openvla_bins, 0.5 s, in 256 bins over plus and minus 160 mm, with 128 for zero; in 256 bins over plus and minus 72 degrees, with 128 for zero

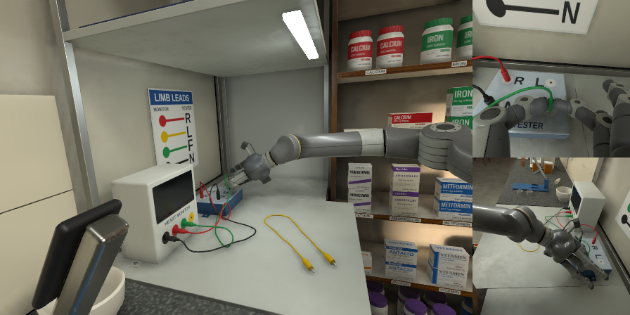R -27 97 971, -77 47 43, 36 -23 90, 5, tips 0 -16 158, 30 95 176, 0 13 160, -30 95 176. Base. Camera 352, -6 -98 -19

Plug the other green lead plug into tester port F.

127 121 127 129 128 128 20 128 115 134 128 128 128 128 147 139 128 128 128 128 128 128
